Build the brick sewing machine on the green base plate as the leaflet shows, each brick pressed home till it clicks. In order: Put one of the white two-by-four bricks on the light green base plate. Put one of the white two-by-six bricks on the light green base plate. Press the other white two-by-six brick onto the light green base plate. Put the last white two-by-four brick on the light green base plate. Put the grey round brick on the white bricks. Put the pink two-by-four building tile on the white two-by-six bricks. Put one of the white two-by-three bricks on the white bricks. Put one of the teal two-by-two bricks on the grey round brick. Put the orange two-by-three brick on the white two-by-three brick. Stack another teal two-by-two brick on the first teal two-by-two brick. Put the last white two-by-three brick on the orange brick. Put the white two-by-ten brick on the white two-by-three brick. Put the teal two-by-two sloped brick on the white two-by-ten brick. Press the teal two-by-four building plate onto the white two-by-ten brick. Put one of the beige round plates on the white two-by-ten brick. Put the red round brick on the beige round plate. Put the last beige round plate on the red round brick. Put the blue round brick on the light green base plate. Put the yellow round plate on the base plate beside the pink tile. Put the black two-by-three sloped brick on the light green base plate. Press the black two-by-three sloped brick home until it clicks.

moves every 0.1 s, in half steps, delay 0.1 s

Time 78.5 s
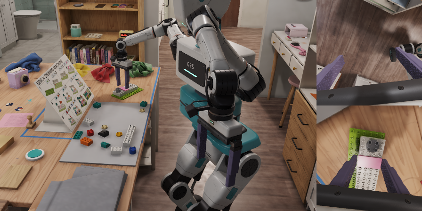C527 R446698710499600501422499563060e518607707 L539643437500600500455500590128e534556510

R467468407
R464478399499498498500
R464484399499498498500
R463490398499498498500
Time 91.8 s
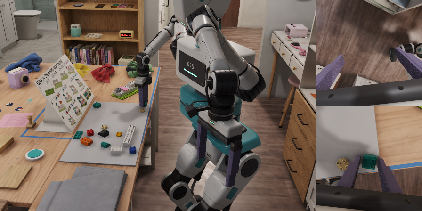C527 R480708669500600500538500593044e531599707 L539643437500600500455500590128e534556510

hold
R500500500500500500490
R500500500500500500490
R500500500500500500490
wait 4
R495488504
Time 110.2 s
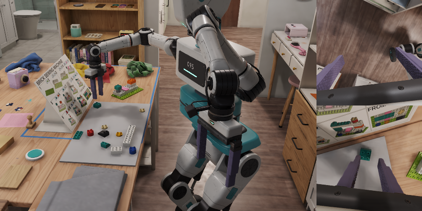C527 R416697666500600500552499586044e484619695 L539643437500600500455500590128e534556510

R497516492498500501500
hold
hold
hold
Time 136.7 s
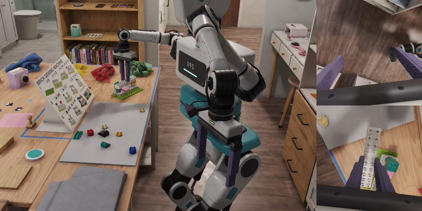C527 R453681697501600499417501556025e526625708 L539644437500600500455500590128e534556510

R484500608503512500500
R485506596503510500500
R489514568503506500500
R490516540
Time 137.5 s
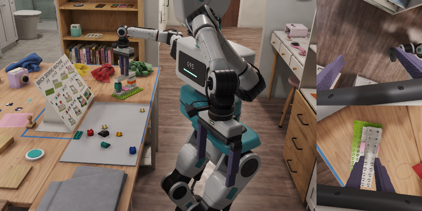C527 R450684719501600500421500562025e524624708 L539643437500600500455500590128e534556510

hold
R500504500
R503508500501502502500
R504508499
R502508499
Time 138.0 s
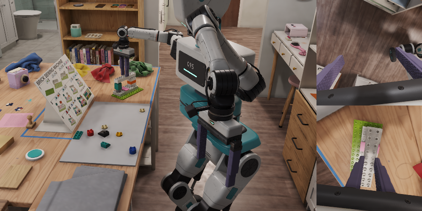C527 R451685719500600501422500562025e525624708 L539643437500600500455500590128e534556510

R500510500
R498514501
R498518501
R498524501
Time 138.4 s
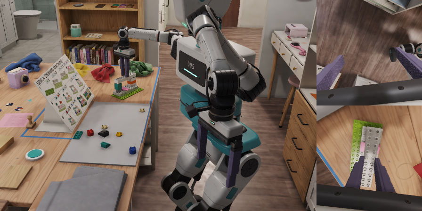C527 R451685719500600501422499562025e525624708 L539644437500600500455500590128e534556510

R498530501
R500534503
R501538502
R501540502e502514499
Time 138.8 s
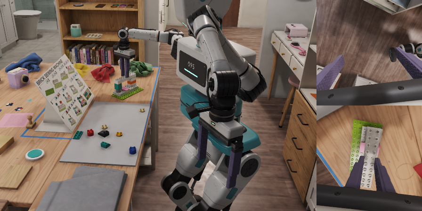C527 R451687719499600501422499562025e525624708 L539644437500600500455500590128e533556510

R501538502e502512499
hold
hold
R500518500
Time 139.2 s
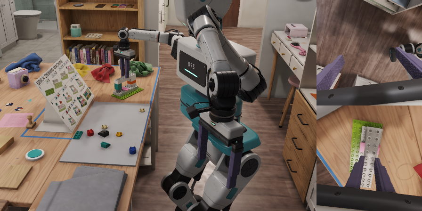C527 R451687719499600501422499562025e525625708 L539644437500600500455500590128e533556510

R500502500500500500500
R500498500
R500498500500500500510
R500498500500500500508
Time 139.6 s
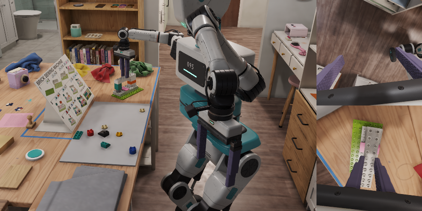C527 R451687719499600501422499562025e525625708 L539643437500600500455500589128e534556510

hold
hold
R499498498
R500488493
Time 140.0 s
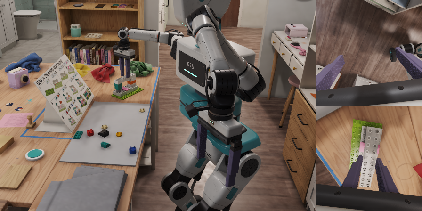C527 R451686719499600501422499562033e525625708 L539643437500600500455500590128e534556510

R500474483500498500511
R497468460500490500500
R496468438500482500500
R495476431500472500500e494504499
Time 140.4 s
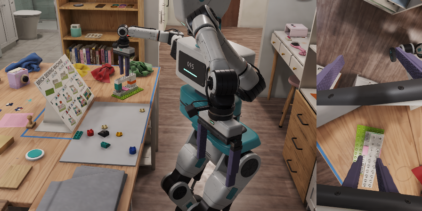C527 R450680711499600501418498557041e525624708 L539643437500600500455500590128e534556510

R497486437499466498500
R495492441499462498500
R497496442499462498500
R497498442500462500500
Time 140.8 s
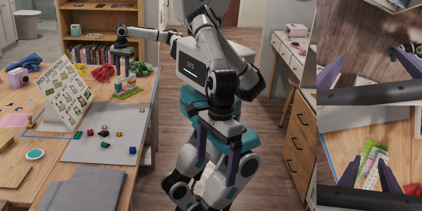C527 R449677697499600501405499532044e523624708 L539643437500600500455500590128e534556510

R497498442498462501500
R497500442497462500500
R497500442499462498500e482502499
R495500441500462500500e475502497
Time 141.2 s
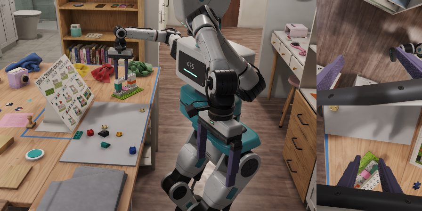C527 R448677685499600501400499503044e519623707 L539644437500600500455500590128e534556510

R495500441500462500500
R497502442499462498500
R498504444499462498500
R497504442498462501500
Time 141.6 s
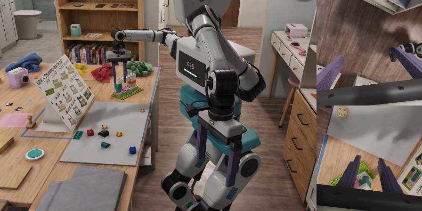C527 R447678672499600501403500474044e513621707 L539643437500600500455500590128e534556510

R497504442498462501500
R497504442499464498500
R497506442499464498500
R497506442500462500500
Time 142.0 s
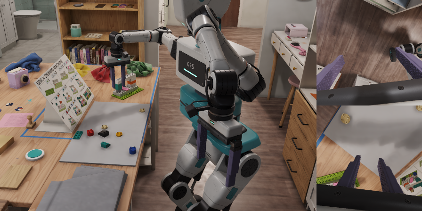C527 R447679659500600500414500448044e506619705 L539643437500600500455500590128e534556510

R497506442498462501500
R497506442498462501500
R497506442500462500500
R497506442500462500500
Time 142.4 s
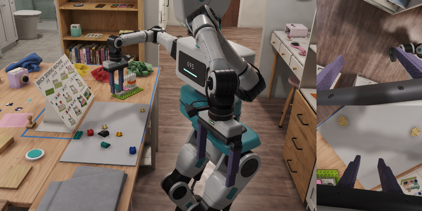C527 R446680647499600500433500426044e497617702 L539643437500600500455500590128e534556510

R497508442499462498500
R497508442499462498500
R497508442498462501500
R498508444498462501500
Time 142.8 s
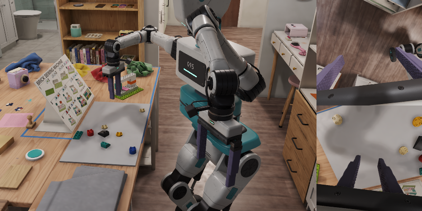C527 R445681636500600500454500411044e489615698 L539643437500600500455500590128e534556510

R496508445500464500500
R495508444500464500500
R497508442500462500500e458488464
R497508442500462500500e457484460
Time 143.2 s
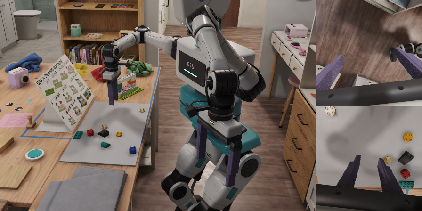C527 R444683623500600500481500402044e479614691 L539643437500600500455500590128e534556510

R497508442498462501500
R497510442498462501500
R495510444500462500500
R495512444500462500500
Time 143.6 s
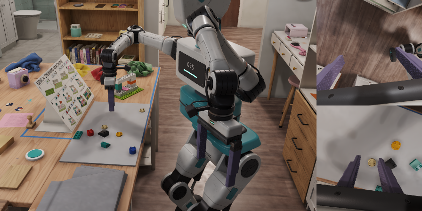C527 R443686609500600500514500401044e468611680 L539643437500600500455500590128e534556510

R497512442497462500500
R498512444497462500500
R498512444500462500500
R497512442500462500500
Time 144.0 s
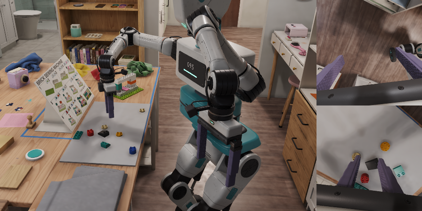C527 R442688597500600500542500409044e460611669 L539643437500600500455500590128e534556510

R495512444498464501500
R496514445498464501500
R496514445500462500500
R498516444500462500500
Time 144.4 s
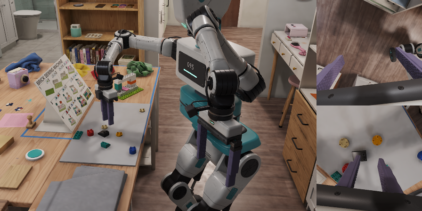C527 R442691586500600500563500422044e456612661 L539643437500600500455500590128e534556510

R497518442498462501500e483500445
R496522438498466501500
R496526438498470501500
R497528450498482501500
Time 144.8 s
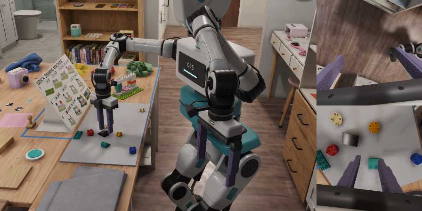C527 R441695573500600500582500442044e452613648 L539643437500600500455500590128e534556510

R497524470500494500500
R499514486
hold
hold
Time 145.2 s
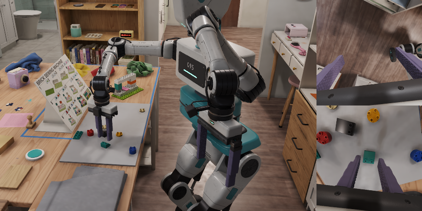C527 R440700567501600500585500447044e450616639 L539643437500600500455500590128e534556510

hold
R498504501
R498510501
R498518501
